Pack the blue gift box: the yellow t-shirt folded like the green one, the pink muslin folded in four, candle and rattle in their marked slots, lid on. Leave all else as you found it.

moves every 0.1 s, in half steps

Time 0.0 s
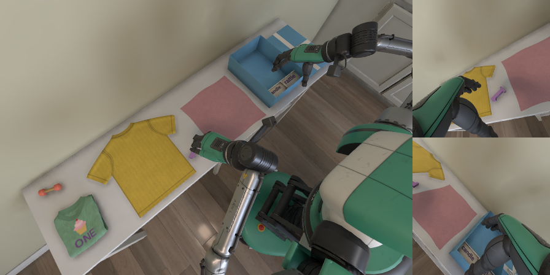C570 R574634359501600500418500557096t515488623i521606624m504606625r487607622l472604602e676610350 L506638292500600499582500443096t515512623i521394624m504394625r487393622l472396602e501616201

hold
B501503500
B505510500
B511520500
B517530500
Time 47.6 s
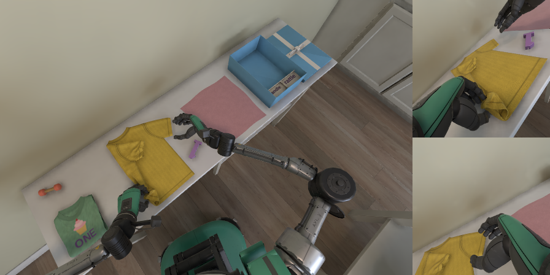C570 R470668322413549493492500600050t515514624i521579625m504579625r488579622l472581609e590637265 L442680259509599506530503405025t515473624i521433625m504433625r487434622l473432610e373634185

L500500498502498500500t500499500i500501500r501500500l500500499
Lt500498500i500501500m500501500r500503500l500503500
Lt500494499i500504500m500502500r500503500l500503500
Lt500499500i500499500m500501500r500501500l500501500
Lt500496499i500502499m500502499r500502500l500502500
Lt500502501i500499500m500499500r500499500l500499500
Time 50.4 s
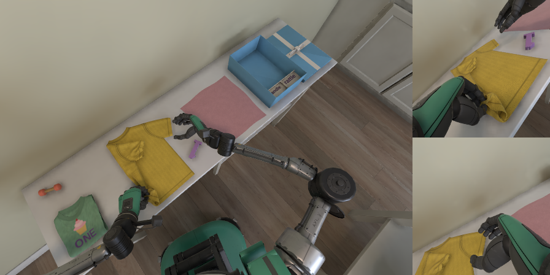C570 R470668322413549493492500600050t515514624i521579625m504579625r488579622l472581609e590637265 L442681259509599507531504405000t515458622i521443624m504444624r488446622l473444609e373635186

L501496496497502505500
L502492491496504509500e504484509
L503488485495506514500
L500484484494506518500
L502484481493506520500
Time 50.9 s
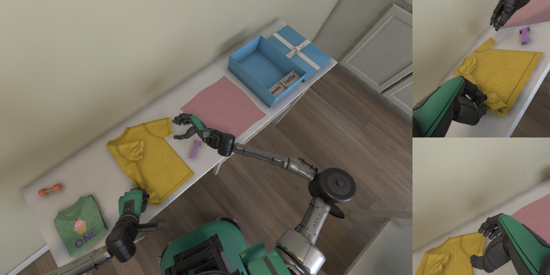C570 R470668322413549493492500600050t515514624i521579625m504579625r488579622l472581609e590637265 L442678256499600503527503404000t515458622i521443624m504444624r488446622l473444609e374632188

L504484483491506521500
L506488484493506520500
L509492486493508520500
L509494486493508522500
L509494487493506522500
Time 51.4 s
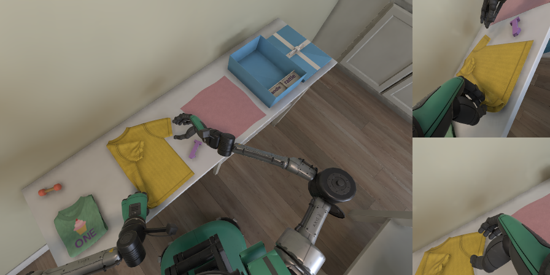C570 R470668322413549493492500600050t515514624i521579625m504579625r488579622l472581609e590637265 L443676252480598497520501402000t515458622i521443624m504444624r488446622l473444609e378627195

L511496487495506522500
L509496487495506520500
L508496490496506517500e518478524
L506496492497504511500
L503498495498502507500
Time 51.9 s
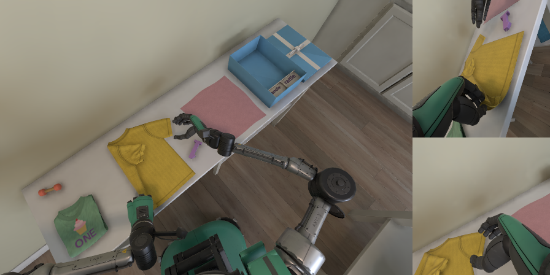C570 R470668322413549493492500600050t515514624i521579625m504579625r488579622l472581609e590637265 L444675250466594494516500401000t515458622i521443624m504444624r488446622l473444609e383623202

hold
hold
hold
L504500501501500504500
L509500504498502511500
L512500505498504519500e535474535
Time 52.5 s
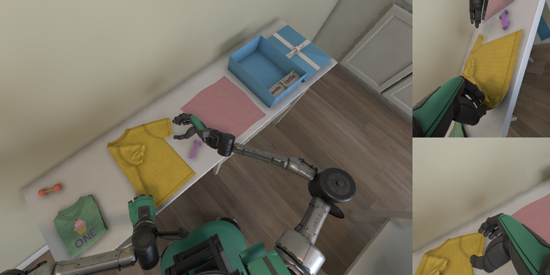C570 R470668322413549493492500600050t515514624i521579625m504579625r488579622l472581609e590637265 L445675250463593494515500401000t515458622i521443624m504444624r488446622l473444609e385622205

L514502507497504523500e542456537
L514502507498504525500e555448538
L514502507498504525500e558448537
L514502505496504526500e563448532
L514504505498504525500e562450528
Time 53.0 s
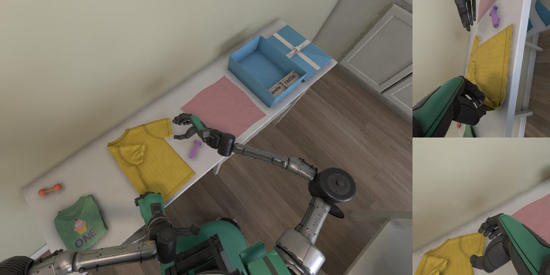C570 R470667322413549493492500600050t515514624i521579625m504579625r488579622l472581609e590637265 L447675252444582493512500401000t515458622i521443624m504444624r488446622l473444609e398610214

L514504505498506525500e568454525
L514506507498506525500e567458523
L514506507498506525500e565470523
L512510505498504525500
L512512505498504525500
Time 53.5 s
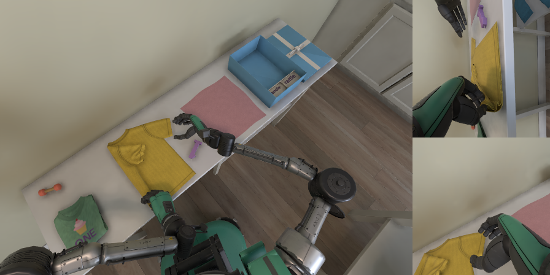C570 R470668322413549493492500600050t515514624i521579625m504579625r488579622l472581609e590637265 L450676254426568495508501400000t515458622i521443624m504444624r488446622l473444609e414601220

L512512505498506525500e548518529
L512510505500506527500e544520528
L509510504500506525500e535528526
L509508504499504521500e526528522
L507506502499502515500e518524516
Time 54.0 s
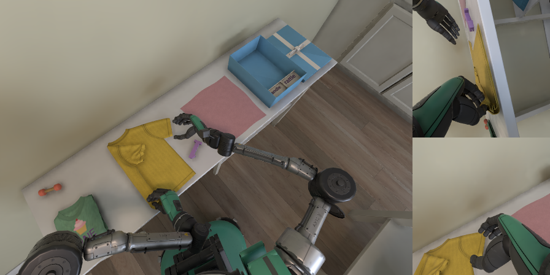C570 R470668322413549493492500600050t515514624i521579625m504579625r488579622l472581609e590637265 L452678255414550497503500400000t515458622i521443624m504444624r488446622l473444609e424607227

hold
hold
hold
hold
hold
hold
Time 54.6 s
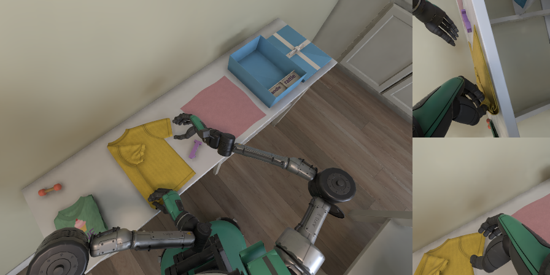C570 R470668322413549493492500600050t515514624i521579625m504579625r488579622l472581609e590637265 L452678255412547498503501400000t515458622i521443624m504444624r488446622l473444609e425608228

L506502501500506498500t500497499i500503499e494506501
L510502500499510496500t500503501i501500500m500498500r500496500l500496500e492512502
L515502501t500510502i500495501m500494501r500492500l500493500e495516505
L517502502499502496500t500510502m500495501l500493500e503512505
L521502503499500494500t500511502i500492501m500493501r500491500l500492500
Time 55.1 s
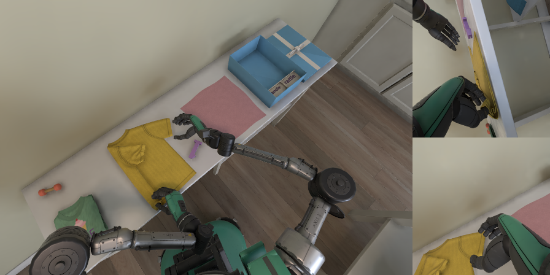C570 R470668322413549493492500600050t515514624i521579625m504579625r488579622l472581609e590637265 L455679256413550501499500400013t515467624i521438625m504439625r488439622l473437609e424611229

L523500503499500494500t500505501i500497500m500497500r500497500l500496500
L525500502501500494500t500507500i500494500m500494500r500494500l500493500
L526498504500500492500t500502500i500499500m500498500r500498500l500498500
L525494508501496485500t500506500i500494500m500494500r500494500l500494500
L521488511500492482500t500502500i500498500m500498500r500498500l500498500e484514502
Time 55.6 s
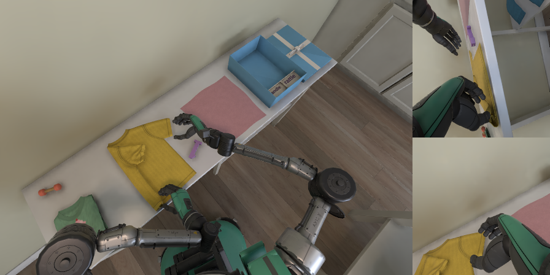C570 R470668322413549493492500600050t515514624i521579625m504579625r488579622l472581609e590637265 L462679257418557500500500400028t515475624i521431625m504431625r488431622l473429609e426612230

L517478519500490475500t500506500i500494500m500494500r500494500l500494500e473518498
L512470526502490473500t500503500i500498500m500498500r500498500l500498500e467500492
L506460532503488468500t500506500i500494500m500494500r500494500l500494500e471476482
L499458537502486467500t500502500i500498500m500498500r500498500l500498500e469464475
L490456544504486466500t500506500i500494500m500494500r500494500l500494500e465454467
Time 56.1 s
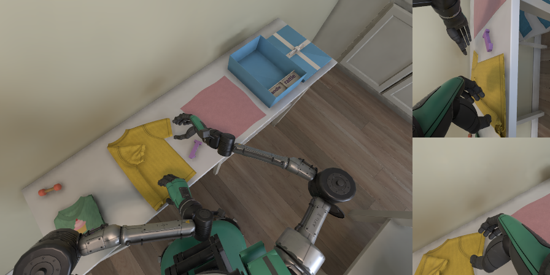C570 R470668322413549493492500600050t515514624i521579625m504579625r488579622l472581609e590637265 L464671265436576492511499401040t515480624i521426625m504425625r487425622l473423609e419610227

L484462545505486468500e466462469
L487476530503490479500
L495488514
hold
hold
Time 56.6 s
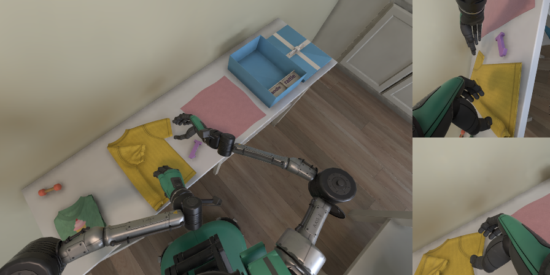C570 R470668322413549493492500600050t515514624i521579625m504579625r488579622l472581609e590637265 L463668270446584491516500401048t515484624i521422625m504421625r487421622l473419609e415606223

hold
R514496497501496496500 L494496501501500496500
R527494493502492489500t501501500 L487492507502498493500t500501500
R543492492504488483500i500499500m500499500 L481486513503496489500
R553492489505484476500t500502500i500498500m500498500r500499500l500499500 L478484518503494487500
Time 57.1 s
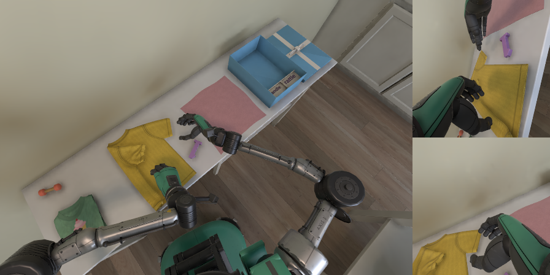C570 R476667321418556489486499599049t515515624i521579625m504579625r488579622l472581609e593634262 L460666272451587491518500402048t515485624i521422625m504421625r487421622l473419609e412606221

R559490488505482476500t500505500m500499500 L474484519503494485500
R558490486504482474500t500502500m500498500r500498500 L474484519503494485500i500499500m500499500r500499500l500499500
R558492486504482474500t500504500i500498500l500499500 L474482519504494485500
R556490484506482474500t500499500l500498500 L474482521504494485500t500501500
R551492481506484476500t500499500i500499500m500499500 L476486527504494485500
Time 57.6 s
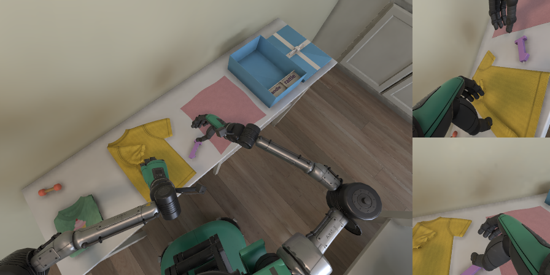C570 R491665317434573481471499596043t515518624i521576625m504577625r488577622l472579609e600632255 L454662277464593492523500403050t515486624i521421625m504421625r487420622l473418609e403608217

R541494476506486476500t500499500r500499500 L478490536504494485500t500501500i500499500m500499500r500499500l500499500
R525500469508488473500i500499500m500499500 L479494550506492484500e491508496
R514502464512492472500r500498499l501499500 L483498564508492484500t500501500i500499500m500499500r500499500l500499500
R506502457514494472500t500505500i500497500m500499500 L484500572508492484500i500499500r500499500
R506502455514496472500t500502500i500499500m500498500r500498500 L484502572508492484500t500502500i500499500m500499500r500499500l500499500
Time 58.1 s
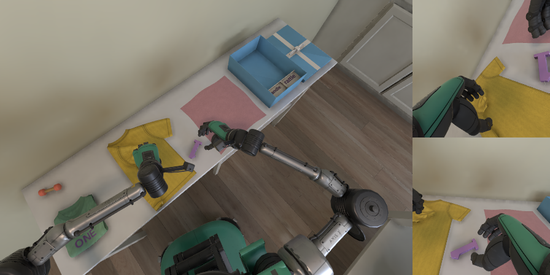C570 R497666309454588484463498593040t515520624i521574625m504575625r488575621l473578609e603633251 L450662292478597495530501405052t515487624i521420625m504419625r487419622l473417609e401611217

R506502457512496472500t500505500i500497500l500498500 L484502572508492484500i500499500r500499500
R504502458512494472500t499500500i500499500 L484502572508492484500i500499500m500499500r500499500l500499500
R500506457512494474500t500499500 L488506571509494486500i500499500r500499500e514514515
R492508457512496474500t500499500m500499500r500499500 L494510567509494487500
R476514459511500477500 L505522565508494490500
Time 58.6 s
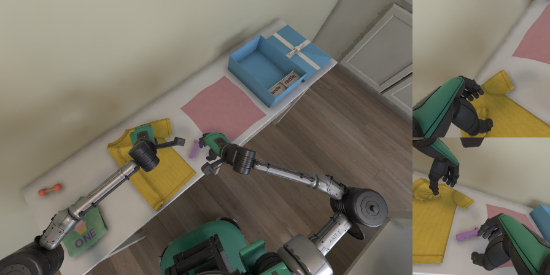C570 R498668298476597493460496591038t515520624i521573625m504573625r488574622l473576609e602632252 L447664309490600500536503407054t515488624i521419625m504419625r487418622l473416609e404616221

R458520461509502479500l500499500 L519532561506494492500
R449526459508504482500e448468556 L527540559504494493500
R447526459508504482500e438464556 L530540556505494495500
R449524459510504481500 L530540556505494495500
R449524461508504484500 L528538555507496494500
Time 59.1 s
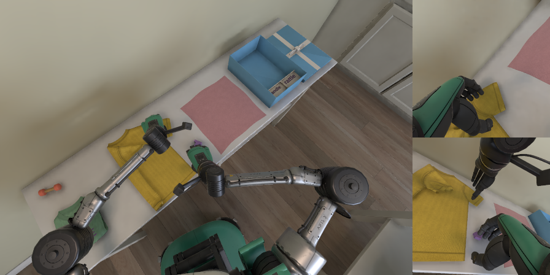C570 R487675289492600502462495592037t515520624i521573625m504573625r488573622l473575609e588625265 L454674325496600503541504409054t515488624i521418625m504418625r487418622l473416609e416624230

R459520467507504486500 L523530546505496495500
R470514477506502490500 L518522531e538528513
R485506487 L510510516502498500500e519520504
hold
hold
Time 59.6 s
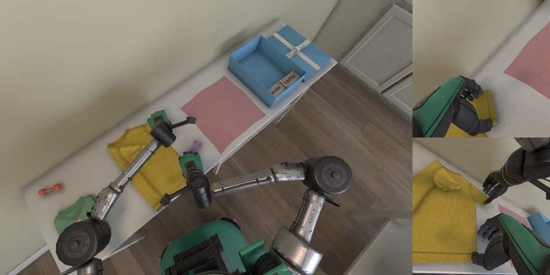C570 R482677285498600505463494593037t515520624i521573625m504573625r488573622l473575609e577620272 L457678330498600505543505410054t515488624i521418625m504418625r487418622l473416609e424630233

hold
hold
R500504500 L500504500
R500510498500500498500 L498508500e498514500
R501516498 L496516501e498522500
